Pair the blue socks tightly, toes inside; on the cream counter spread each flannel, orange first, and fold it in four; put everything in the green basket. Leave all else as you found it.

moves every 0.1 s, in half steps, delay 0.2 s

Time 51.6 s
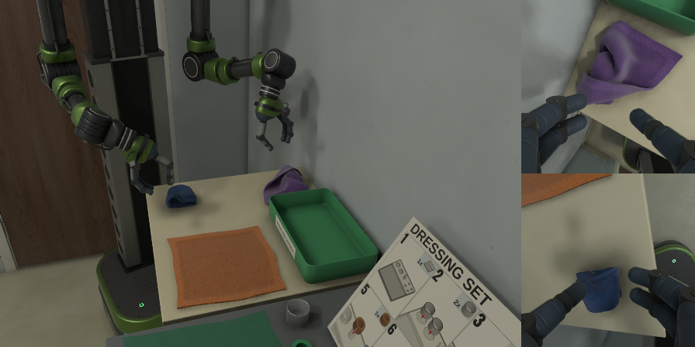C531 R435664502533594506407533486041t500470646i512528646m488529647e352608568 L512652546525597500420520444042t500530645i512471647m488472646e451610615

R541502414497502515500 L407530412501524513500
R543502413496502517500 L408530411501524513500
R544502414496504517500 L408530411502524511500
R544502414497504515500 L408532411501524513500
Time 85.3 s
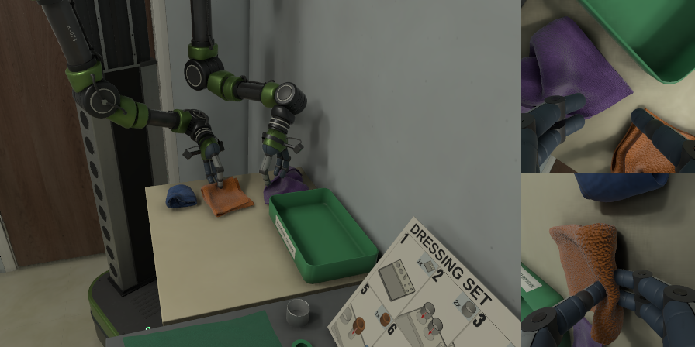C531 R472680535530577443464564568004t500492644i512513645m488513645e390609530 L513667527500600500444500417045t500532646i512469647m488469647e455610594

hold
hold
R497500498
hold
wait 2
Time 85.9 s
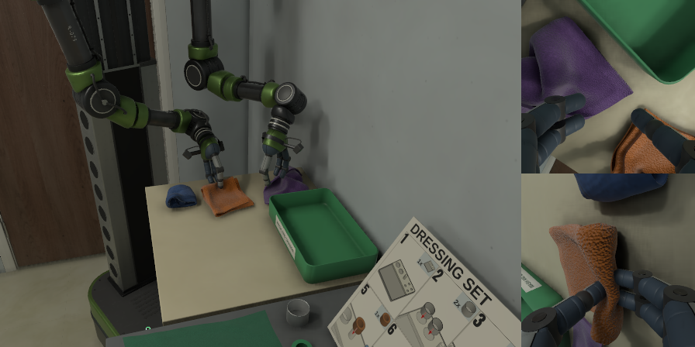C531 R472680534530577443464564568004t500492644i512513645m488513644e390609529 L513667527500600500444500417045t500532646i512469647m488469647e455610594

Rt500520489i500485494m500486495
Rt500512493i500491496m500491497
Rt500496499i500502500m500502500
Rt500485501i500510501m500510502
Rt500483502i500512502m500511502
Rt500484502i500511502m500511502
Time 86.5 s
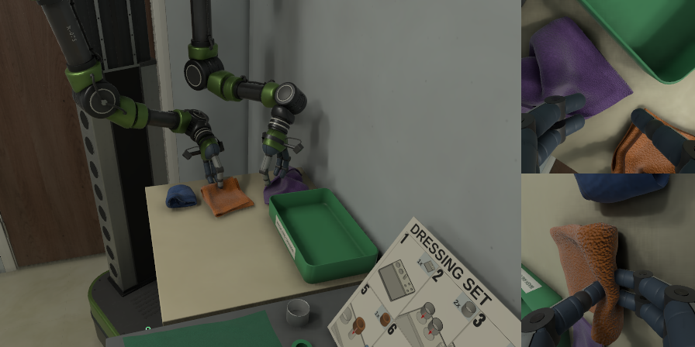C531 R472680534530577443464564568012t500487644i512515645m488516645e390609529 L513667527500600500444500417045t500532646i512469647m488469647e455610594

Rt500493501i500505501m500505501
Rt500499500i500501500m500501500
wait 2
Rt500501500
hold
R496498502
R490494515507500505500
R479488524518500510500
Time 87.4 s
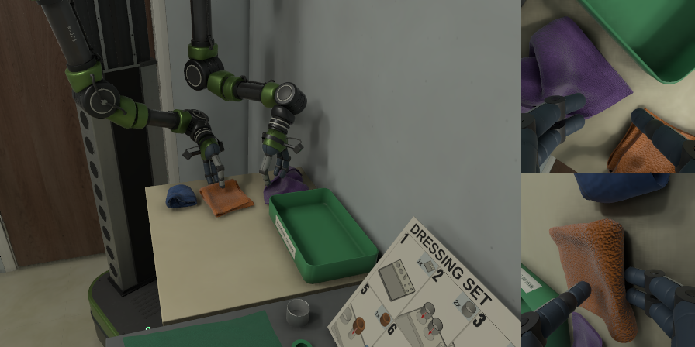C531 R472680534530577443464564568033t500475646i512524647m488524647e390609529 L513667527500600500444500417045t500532646i512469647m488469647e455610594

R469470510535500519500
R461450486550500527500
R458432459561500532500
R457428449561500532500
